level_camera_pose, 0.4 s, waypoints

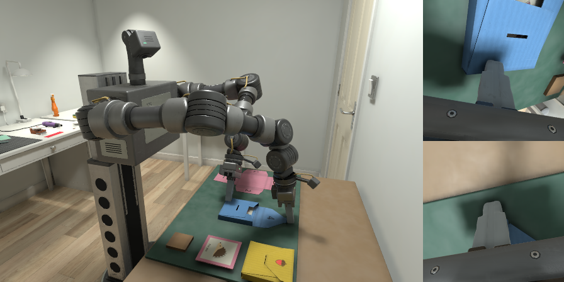R 245 497 693, 18 98 -7, -33 0 -94, 0. L 54 479 794, -16 87 -46, -29 -49 -82, 0. Base. Camera 521, 0 32 95, 100 1 0
R561624423518598493467500406000 L513620448484587454471451418000 B500500500

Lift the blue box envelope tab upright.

R560624424523597492467500406000 L514621448484588455471452417000
